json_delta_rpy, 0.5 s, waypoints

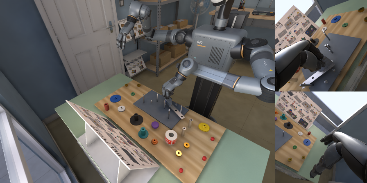R 450 -407 325, 0 0 -100, 100 0 0, 96, tips 17 -13 122, 29 106 123, 6 107 125, -18 107 121. L 476 -55 89, 1 0 -100, -92 40 -1, 0, tips 17 -40 123, 24 -54 125, 6 -53 125, -13 -40 61. Base. Camera 1032 287 662, -52 -57 -64, -70 71 -6

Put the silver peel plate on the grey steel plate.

{"right": {"position": {"x": -0.2, "y": 0.0, "z": 0.1}}, "left": {"position": {"x": -0.4, "y": -0.4, "z": 20.1}, "rotation": {"roll": 0.4, "pitch": 0.3, "yaw": 0.0}, "thumb": {"thumb_x": 6.2, "thumb_y": -37.6, "thumb_z": -22.0}, "index": {"index_x": -2.0, "index_y": 21.0, "index_z": -10.1}, "middle": {"middle_x": 0.0, "middle_y": 20.0, "middle_z": -12.5}, "ring": {"ring_x": 0.0, "ring_y": -1.0, "ring_z": -3.4}}}
